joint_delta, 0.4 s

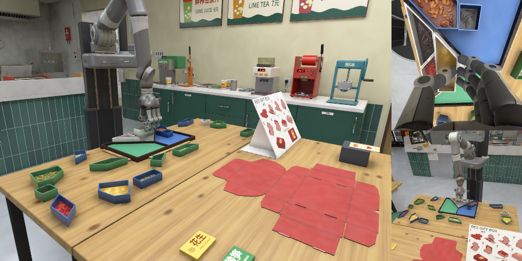R joints -8 55 8 126 61 -8 -63, 433 104 89, 5 1 -100, 95 31 5, 0, tips 0 -12 175, 30 10 178, 0 9 178, -30 9 178. Torso joints 978. Base. Camera 1636 -419 448, -79 54 -28, 56 83 2

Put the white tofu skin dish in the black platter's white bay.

R514504511504482493495500t500516492i500492496m500491497r500491496 B500500500
